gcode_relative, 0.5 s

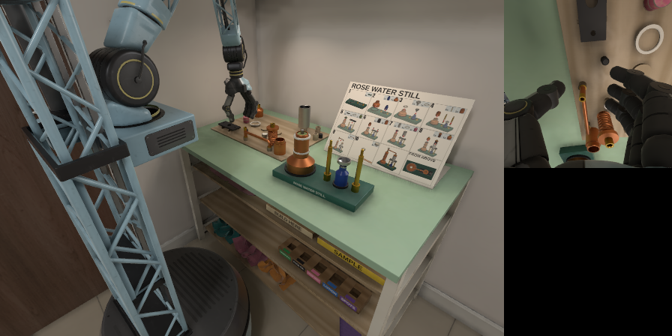R 600 157 867, 2 -2 -100, 98 -21 3, 69, tips 0 -49 176, 30 42 178, 0 43 178, -30 43 178. Base. Camera -203 -708 1285, 60 61 -52, 69 -73 -5

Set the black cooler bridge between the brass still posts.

G91 G1 X22.6 Y91.2 Z-33.3 A0.4 B0.7 C6.8 S65.2
M100 (thumb) 0.0 1.9 -0.2
M100 (index) 0.0 1.6 0.4
M100 (middle) 0.0 0.8 0.3
M100 (ring) 0.0 1.1 0.3
